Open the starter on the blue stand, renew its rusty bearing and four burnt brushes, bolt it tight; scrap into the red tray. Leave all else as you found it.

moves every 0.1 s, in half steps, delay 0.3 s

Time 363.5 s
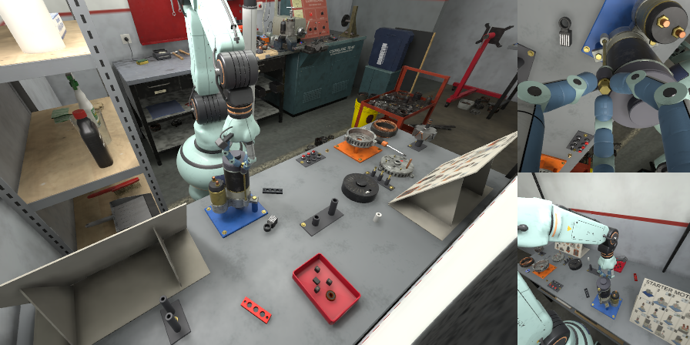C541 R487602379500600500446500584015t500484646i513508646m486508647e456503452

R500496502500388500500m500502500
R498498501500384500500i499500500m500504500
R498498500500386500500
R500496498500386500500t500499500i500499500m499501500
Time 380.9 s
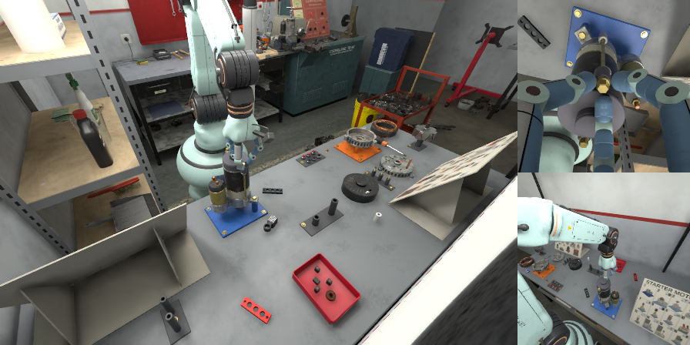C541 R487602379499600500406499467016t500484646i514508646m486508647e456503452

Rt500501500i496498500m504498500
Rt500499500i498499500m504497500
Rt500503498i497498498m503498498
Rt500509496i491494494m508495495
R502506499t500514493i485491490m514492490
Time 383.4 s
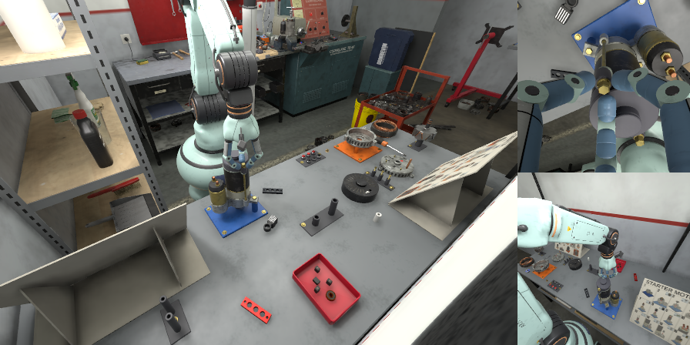C541 R487602379500600500410500543018t500482647i516508646m488509645e456503452

R500492500m501500500
Rm505500499
hold
hold
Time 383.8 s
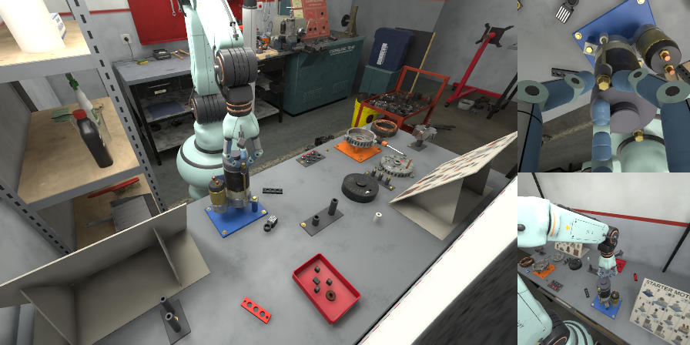C541 R487600379500600500410500543023t500482647i515509646m479509647e456503453

R500488502m502500500
R496476507500496500500
R484482525500478500500
R472494541500456502500
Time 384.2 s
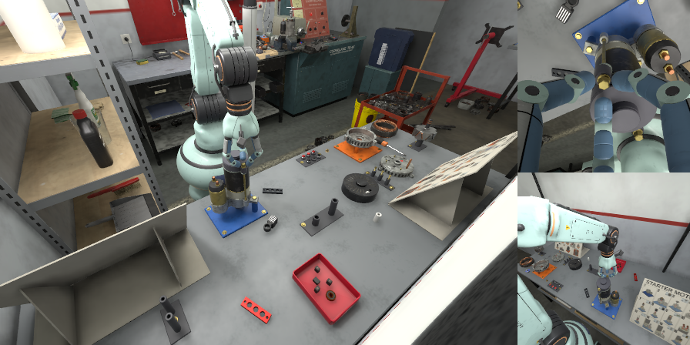C541 R487600379500600500410500543020t500482647i515509646m484509647e456503453

R464498551500446502500
R460500556502446500500
R462500557502446500500
R465502554500446500500
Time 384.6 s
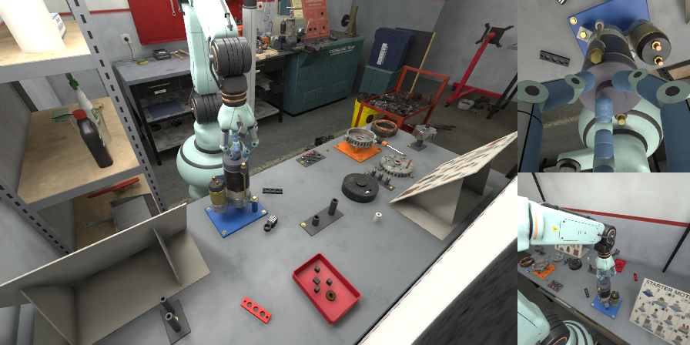C541 R483597385500600499402500522019t500482647i515509646m485509647e453503460

R475514539500446500500
R487526522502450500500
R494526507501470502500
R498520500
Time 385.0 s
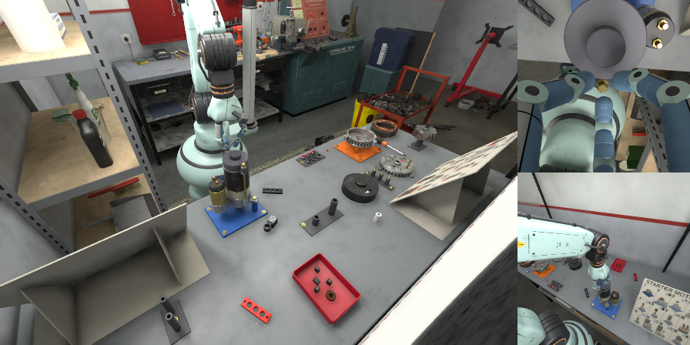C541 R475597397500600499402500481019t500482647i515509646m485509647e448504474

R500510500500498500500
hold
hold
Ri500501501
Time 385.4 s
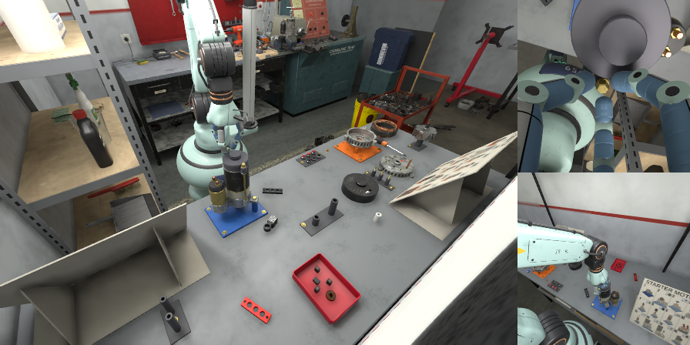C541 R473602399500600500407499463019t500482647i515508646m485509647e448504474

Rt500505500i497499501m504497500
hold
Rt500505500i497498501m505497500
Rt500505500i497498501m505497500
Rt500505500i497498501m505497500
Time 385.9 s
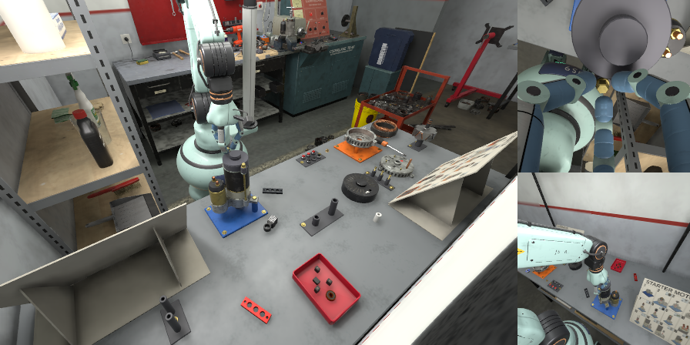C541 R473602399500600499407500462016t500485647i514508646m486508647e448504475

Rt500500499i497498501m501500500
Rt500499499i496498500m500500499
Rt500504498i498499499m505497497
Rt500510497i493497496m512493494
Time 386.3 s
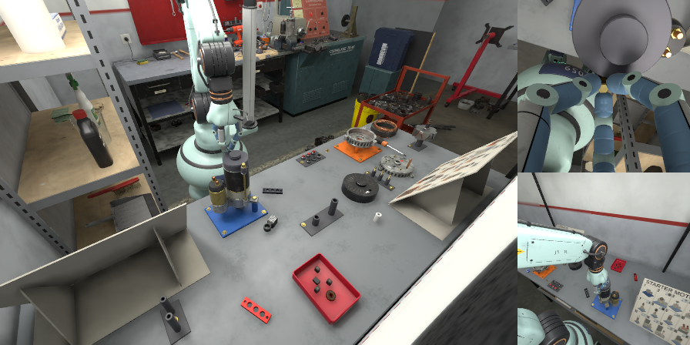C541 R473602399500600499407500462008t500488648i510506646m489506648e448504475

Rt500515494i488494492m518490490
R500504500500508500500t500515492i485492490m519489488
R500504498500544500500
R500504498500582500500i486492491
R500506498500600500500t500512493m516487489
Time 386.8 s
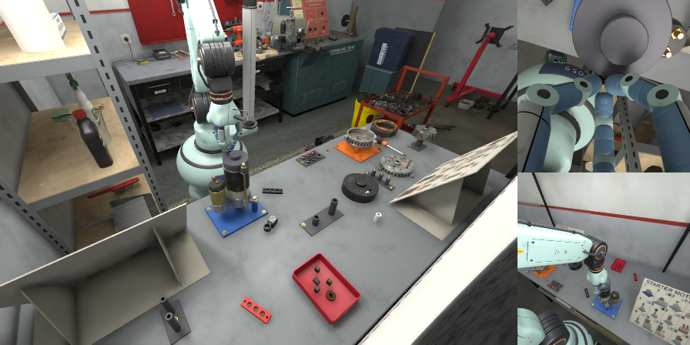C541 R474602399500600499407500462005t500490647i509505646m491506647e448504475

R499506498500596500500t500508496i491497495m509489493
R499506498500560500500t500505498i494500498m505490496
R500506498500524500500
hold
